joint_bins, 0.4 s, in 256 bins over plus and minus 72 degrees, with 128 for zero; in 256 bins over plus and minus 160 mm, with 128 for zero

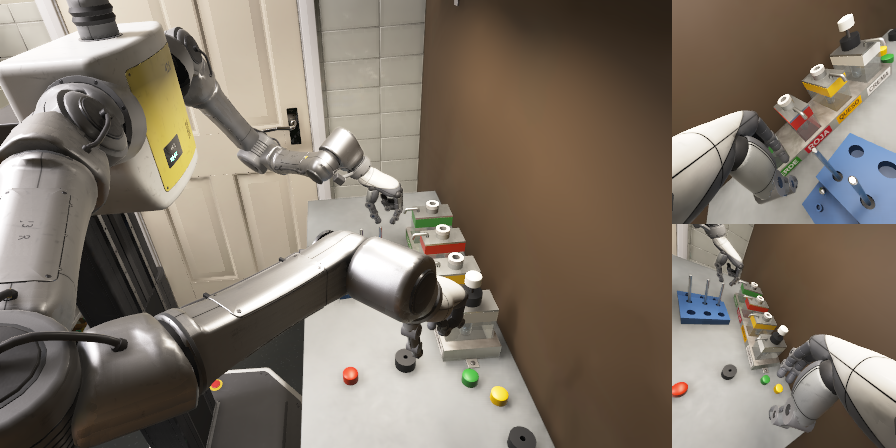R joints 30 82 -46 123 74 -41 4, 550 -344 1099, 0 0 -100, 71 71 0, 42, tips 14 21 134, 26 79 135, 7 80 136, -11 43 71. L joints 15 30 -41 119 7 -78 43, 553 152 981, 3 -1 -100, -98 18 -3, 12, tips 15 -29 134, 17 -66 135, 7 -47 80, -11 -44 71. Torso joints 922. Base. Camera 431 -769 1615, -1 82 -57, 100 -3 -7

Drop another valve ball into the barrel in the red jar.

128 128 128 128 128 128 128 104 128 128 128 128 128 128 128 128 128 128 128 128 121 120 126 122 110 127 140 16 129 126 129 128 130 128 128 128 128 128 128 128 128 128 128 128
